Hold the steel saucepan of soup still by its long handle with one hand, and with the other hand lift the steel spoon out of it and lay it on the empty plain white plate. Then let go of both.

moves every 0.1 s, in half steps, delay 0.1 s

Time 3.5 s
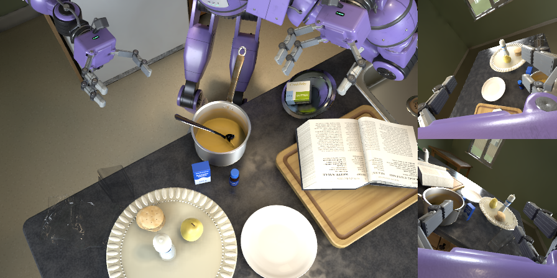C566 R445725386567514427432472433128e360707503 L547688367448532421426528561128e620741418

hold
R500494500 L500494500
R502482501e499490502 L500482503e505482507
R500466503e499478502 L502466504e506466512
R500452503497500500500e500464503 L502454504497500500500e506454515
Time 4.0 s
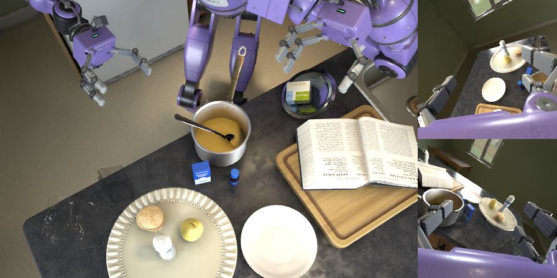C566 R445722386567513427432472433128e360706503 L547684367448532421426528561128e621739418

R499444502e502456504 L500446503e507444513
R500446500e502456504 L500446503e507444511
R500456500e502460501 L500456503e504454511
R500460500e500462503 L500460500e503458513
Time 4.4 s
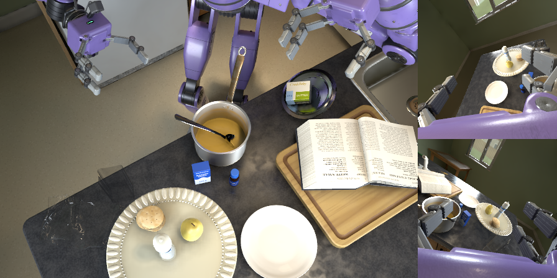C566 R445710387567513426432471433128e360698504 L547673368448531421426528560128e622728421

R499458502e500460503 L500458500e503458515
R500458503499500502500e500458503 L502456501e505456517
R502456501e502458501 L500456503e505454519
R500458500e502458501 L500458500e505454522
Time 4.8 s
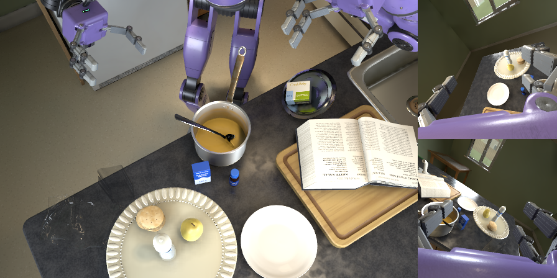C566 R446701387567512426432470433128e360689504 L547663368447531421426528560128e623718424

R498466499e502462501 L498466496e505458525
R498480496503500500500e501472498 L498478493e506466528
R498496496506500499500e501486496 L498496493503500500500e505480522
R498508496e500498497 L499508494e504494514
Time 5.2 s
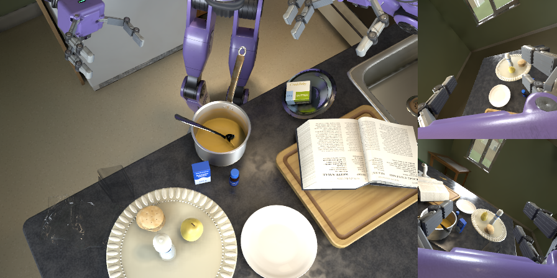C566 R445694387567512427432471433128e360682504 L547657367448531421426528560128e624708429

Re500498497 L500506497e502500504
Le500498497
hold
hold
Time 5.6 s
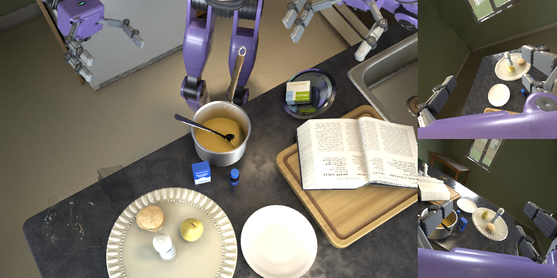C566 R445695386567514427432472433128e360682503 L547658366448532421426528561128e625708431

R507504495502500504500 L498506506504500501500
R512510489505498509491 L495518509512498502492
R514510486507498511500 L495522509514498501500
R510510488507498511500 L494522511514498501500
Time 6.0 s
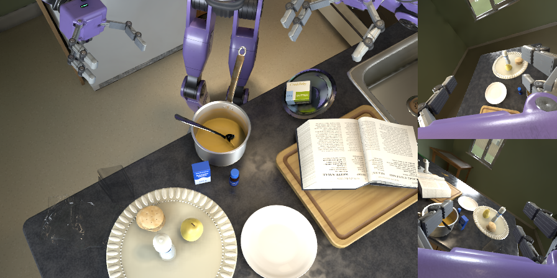C566 R447697385567518428434471431128e361678501 L546660368448536423425524561128e625707431

R509510489507498511500 L494522511513500503500
R509510489508498512500 L493520512513500503500
R510510488508500512493 L494522511514498501494
R513514484510498516500 L493532515519498502500
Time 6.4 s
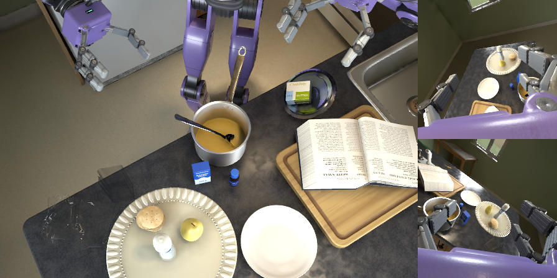C566 R449699382566528430437469429117e362670495 L545665370448543426424516563118e625706432

R519520480512496520500 L489542520525498505500
R522526476517498524493 L487548523529498505495
R523528475519498528500 L485554524533496504500
R526530475519496528492 L485560529536496503493
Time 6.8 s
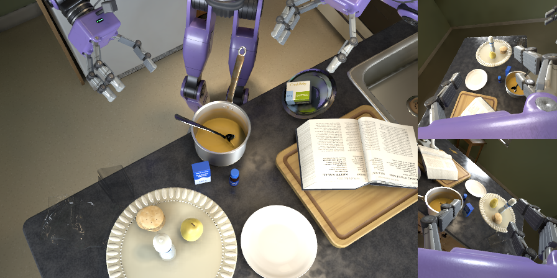C566 R454704377562545435444468424105e364665485 L542675375448555435422501563109e626706433

R527532476519496528500 L483562530537498505500
R528532479519496531492 L485562529538498507494
R527528483519496531500 L485560529536496506500
R527530486519496528493 L485560529537496505494
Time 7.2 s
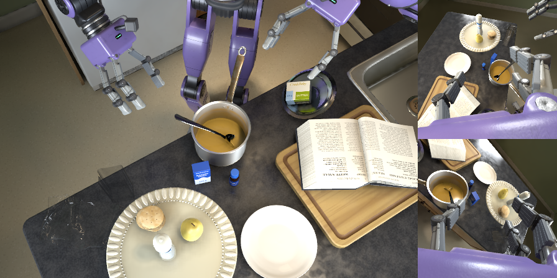C566 R459711372551566445454468418091e368664468 L539689381447569451421481558097e627706434

R527530489519496528500 L483560530536498506500
R528530491519496531492 L483560530536498506493
R528530494519496531500 L485560529536496506500
R527530496519496528492 L485560529536496506494
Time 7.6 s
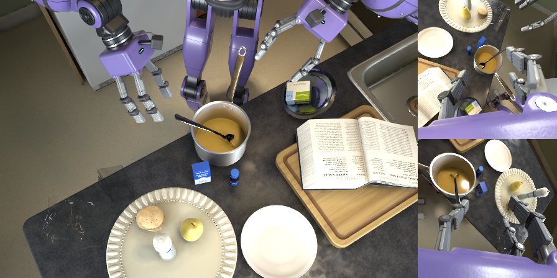C566 R465718370536583458463471412077e376662451 L535702387445578470421463548084e627708435

R524532499519496528500 L483560530539496506500
R524530502520494529493 L483558530537496505494e495526503
R525530505519494531500 L485558529536498506500e493530505
R526530506517496529492 L485560529536498506494e497530507
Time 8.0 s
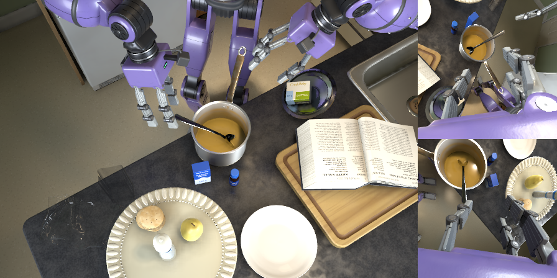C566 R471725370518594472472478407063e388659436 L531715394442581491421448532073e627712437

R525532510519496528500 L483562530536496506500
R524526512519496528493 L482558529536496506494
R523528513517496529500 L482558529536496506500
R523530516519496531492 L483558530536496506494
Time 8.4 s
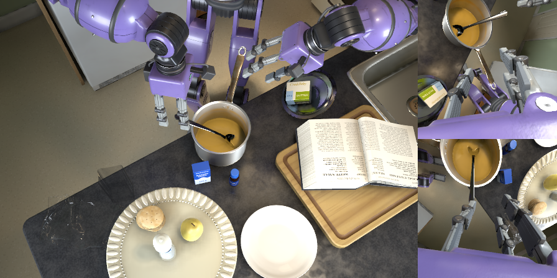C566 R476732372498599486479486403049e403658424 L527729400438578512423437514061e625719438

R523530519520494529500 L486558530536496506500
R522526523519494528493e576500466 L486556527535496505494
R519524521515496525500e571500473 L484552526532498505500
R515520517512498520500 L488540521525498505500
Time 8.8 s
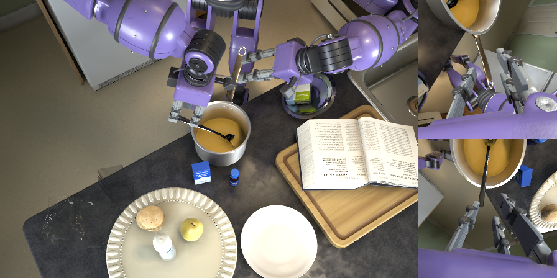C566 R481738376476597500485496401036e421658414 L524742407435569530426433494050e624726441

R510514510508498512500 L493524512514498501500
R505504504 L496508505506498499500
L499502502
R499502502500500500500 L500502500500500500500
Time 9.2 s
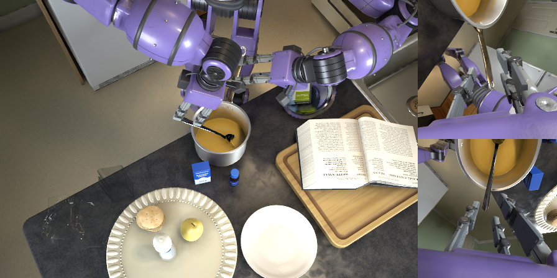C566 R483740378469595504486500401036e429659411 L523746409433565536427433486050e622730442

R500500500 L500500500
hold
hold
L485514509
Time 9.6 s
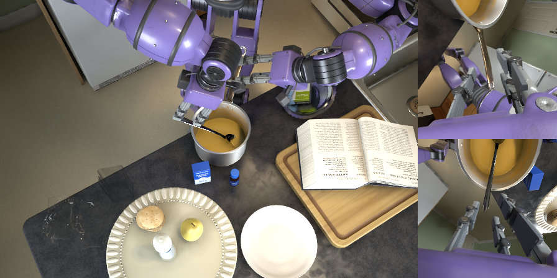C566 R483740378469595504486500401036e429659411 L523746409433565536427433486050e622730442

L471528517499502502493
L465534521
L465534521497500500486e482530503
L471530517
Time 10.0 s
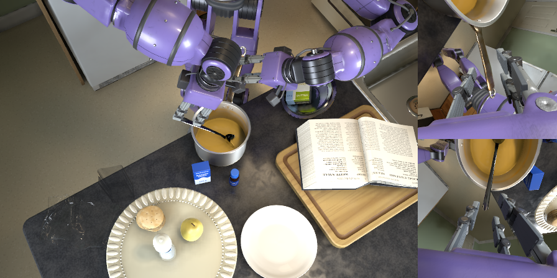C566 R483740378469595504486500401036e429659411 L517752413433565536427432487050e620734443

L477522512
L488510506500500500500
L496502502
hold
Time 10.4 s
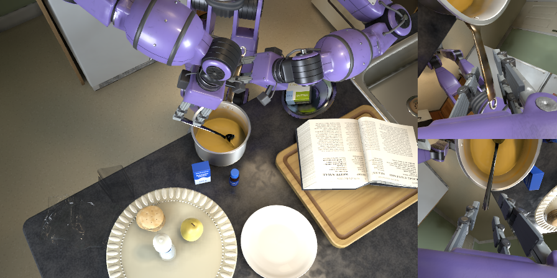C566 R483740378469595504486500401036e429659411 L512756415433565536427432488036e618738443

L502500501500500500476
hold
hold
hold
hold
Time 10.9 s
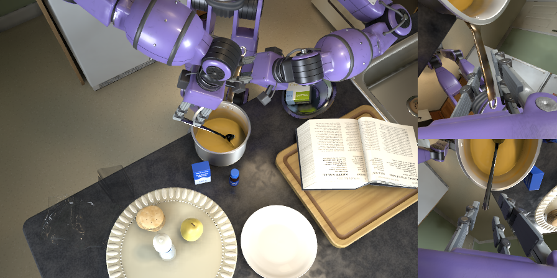C566 R483740378469595504486500401036e429659411 L513756415433565536427432488021e618738443

hold
hold
hold
R500504500
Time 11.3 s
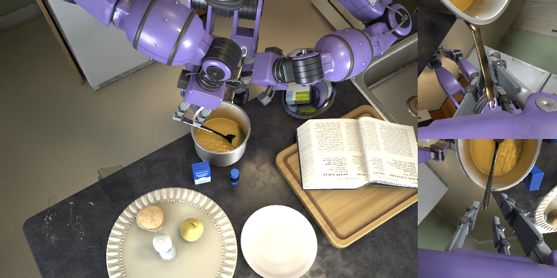C566 R483740378469595504486500401036e429659411 L513756415433565536427432488015e618738443

R495520503500498500500
R489540504502496501497
R485548506
R486548504499498502494
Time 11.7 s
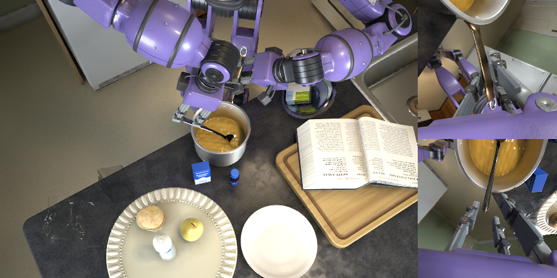C566 R482745379468595504488500401036e429661411 L513756415433565536428432488015e618738443

R487540503
R490530502
R494516501
R497506500
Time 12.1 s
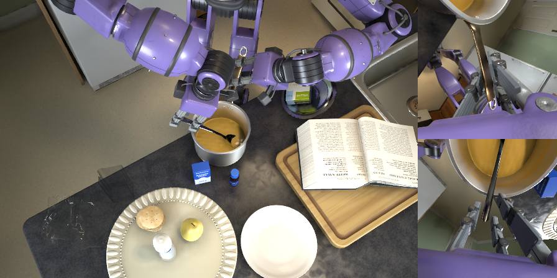C566 R479754379467594504489500401030e427666410 L513756415433565536427432488015e618738443

hold
hold
R500500500500500500470
hold
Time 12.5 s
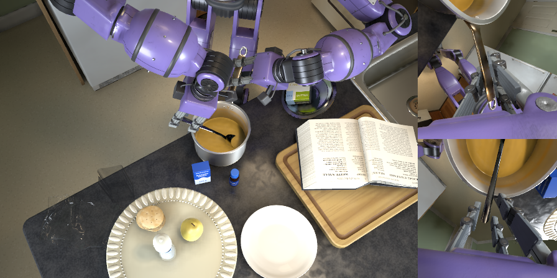C566 R479754379468595503489500401030e427666410 L513756415433565536427432488015e618738443

hold
hold
hold
hold
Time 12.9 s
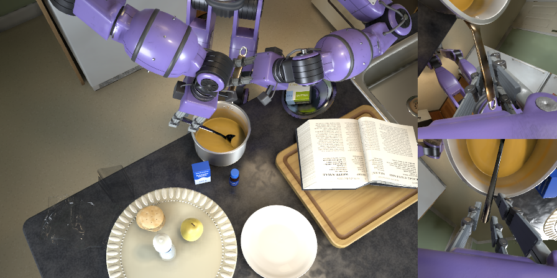C566 R479754379468595503489500401022e427666410 L513756415433565536427432488015e618738443

hold
hold
hold
hold
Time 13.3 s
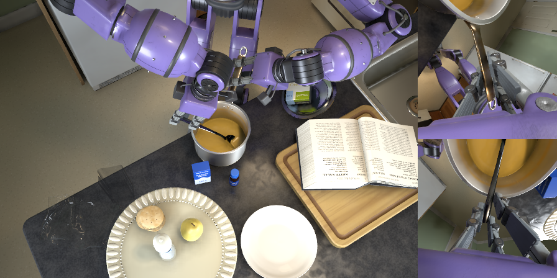C566 R479754379467595503489500401015e427666410 L513756415433565536427432488015e618738443

R500492500
R498482499501500498500
R493462499499500494500
R484442500499500489500
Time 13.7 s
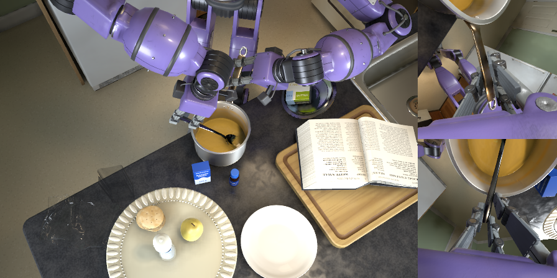C566 R478752379468595504489500401015e426665410 L513756415433565536428432488015e618738443

R473424504498500483500
R470418502498502477500 L498500499
R482428491496506476500e444470537
R503448474496512479500e472482521
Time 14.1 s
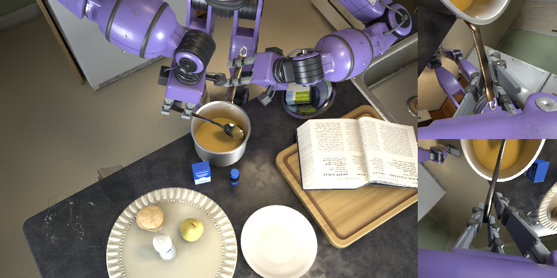C566 R474737380480598502488499401015e414658417 L513756415433565536428432487015e618738443

R532480454495522483500e508500496
R555506439493528484500 L501500498
R568520432491532485500
R572522427490534487500
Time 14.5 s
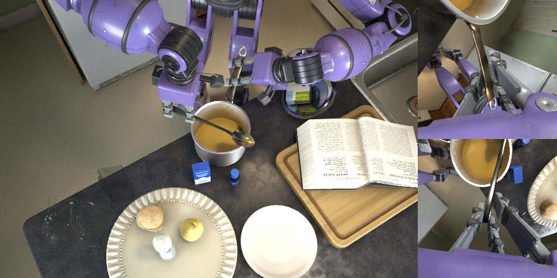C566 R478731373493600500476499403015e414658418 L512756415433565536427432487015e618738443

R575526427490534487500
R576526425489532486500
R575524424489532486500
R573524426491534485500
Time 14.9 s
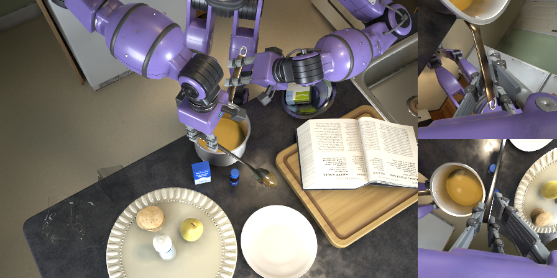C566 R495736355503600494450497414015e428664410 L513756415433565536427432487015e618738443

R575526427491534485500
R575528427489534486500
R568530432487532487500
R559538440490526490500
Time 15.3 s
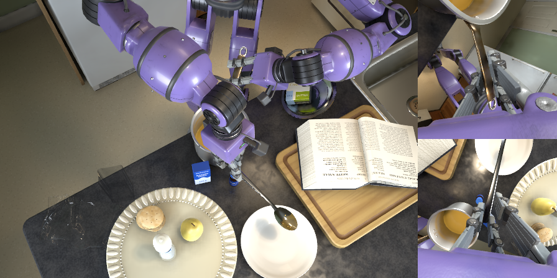C566 R511742339511599487429499429015e445672406 L513756415433565536427432487015e618738443

R542558457493518492500
R526576475494512495500
R512588489
R503592497498502499500
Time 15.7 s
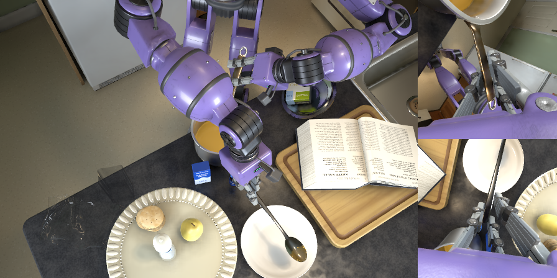C566 R521753329514597481419500441015e458682405 L513756415433565536428432487015e618738443

R498582499
R502562501
R502536501
R500518500
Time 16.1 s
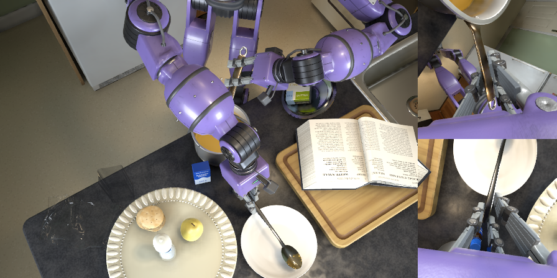C566 R521770329515597480419501441015e460692405 L513756415433565536428432487015e618738443

hold
R500502500
hold
hold
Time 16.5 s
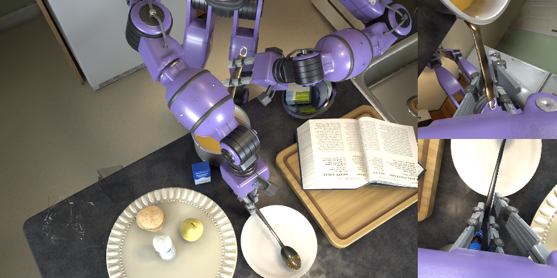C566 R521773329515597480419500441015e461694405 L513756415433565536428432487015e618738443

R500508500
R500518500
R502528501498500499500
R503530500
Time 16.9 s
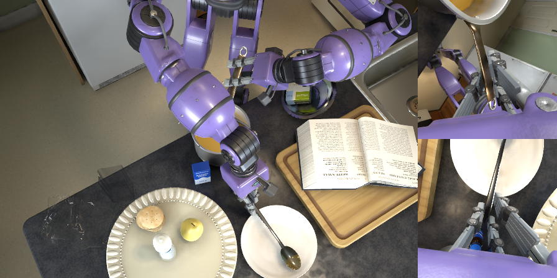C566 R521775329515597480419500441015e462695406 L513756415433565536428432487015e618738443

R503528500
R503520500
R500512500
hold
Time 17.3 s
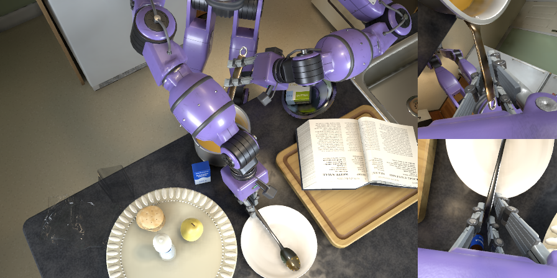C566 R522781329515597479419500441015e463699406 L513756415433565536428432487015e618738443

hold
hold
R500500500500500500516
hold
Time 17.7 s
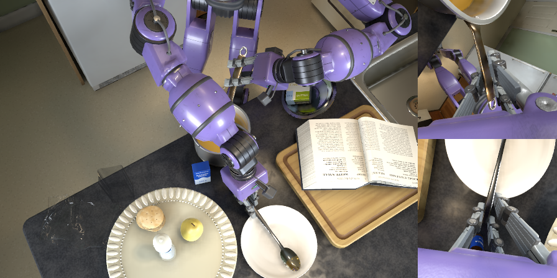C566 R522781329515597479419500441015e463699406 L513756415433565536428432487015e618738443

hold
hold
hold
hold
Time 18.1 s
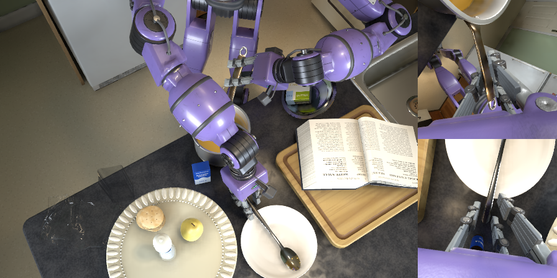C566 R522781329516597479419500441031e462699406 L513756415433565536428432487015e618738443

R500492500 L498500499500500500540
R500478500
R500458500497500500506
R497440503493500499500
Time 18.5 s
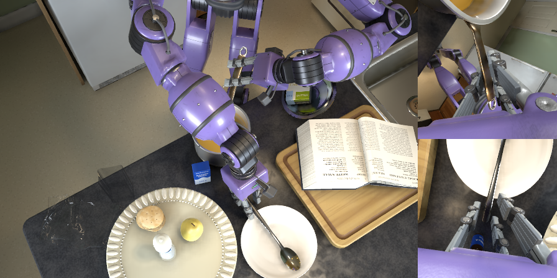C566 R522779329515597479419500441031e462697406 L513756415433565536428432487015e618738443

R497428503484502495520e441432491 L508492496
R495422506475502490500 L519480492
R494420511468502489522 L531464484498500499509
R497414510466502488500 L542450477
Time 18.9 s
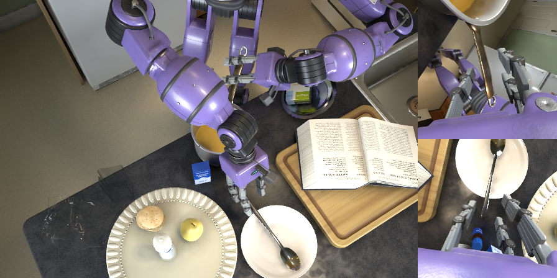C566 R521764330518593467418496443051e450684404 L514754414433565536428432487055e619737443

R498420512469502488520 L550440473500502500520
R497424510470502489500 L558430470
R498438509475502490508 L552432470500500500519
R501460506485502493500 L538448479
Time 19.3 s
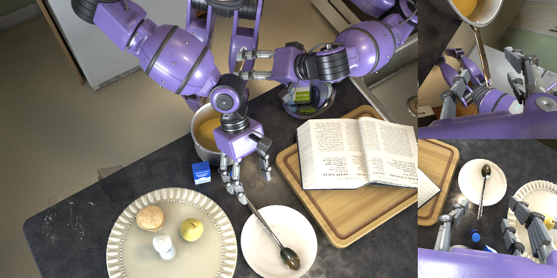C566 R520746332525579444417488446078e437668407 L525741408433565536428432488083e623728442

R500482503494502498500 L523470488
R498494499497500500500 L511486493
hold
hold
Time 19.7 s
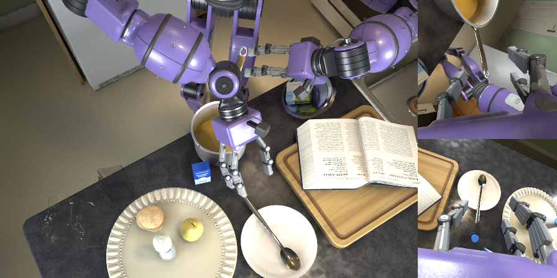C566 R520740333527574438416487448080e434666408 L531733405433565536428432488090e625723441

R500500500
hold
hold
hold
